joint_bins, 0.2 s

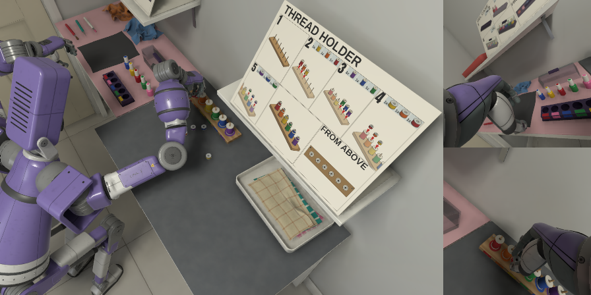R joints 136 35 -61 81 -126 97 -132, 706 -209 107, 3 -1 -100, 97 -25 3, 12, tips 14 32 125, 21 58 125, 4 60 125, -13 53 122. L joints 155 67 -63 128 73 -96 60, 519 245 202, 34 3 -94, -94 -9 -34, 40, tips 15 -19 124, 21 -74 126, 4 -74 125, -13 -74 122. Torso joints 131. Base. Camera -9 -814 1081, 47 31 -83, 55 -84 0

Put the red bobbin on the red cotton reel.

132 113 125 103 126 117 116 0 129 129 128 128 128 128 128 128 128 128 128 128 128 128 128 128 128 128 128 106 128 128 128 128 128 128 128 128 128 128 128 128 128 128 128 128
